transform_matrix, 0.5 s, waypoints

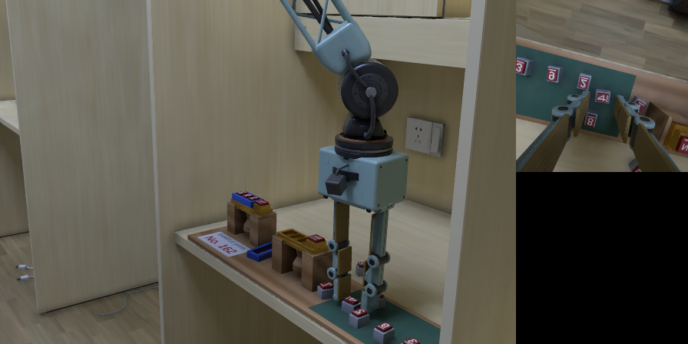R 735 -533 795, 0 0 -100, -12 99 0, 46. Camera 81 -1208 1258, 54 80 -27, 83 -56 0
matrix: -0.993 -0.120 -0.001 0.735 -0.120 0.993 0.000 -0.533 0.001 0.000 -1.000 0.795; gripper: 0.046

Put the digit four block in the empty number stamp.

matrix: -0.993 -0.120 -0.001 0.735 -0.120 0.993 -0.001 -0.533 0.001 -0.001 -1.000 0.794; gripper: 0.019
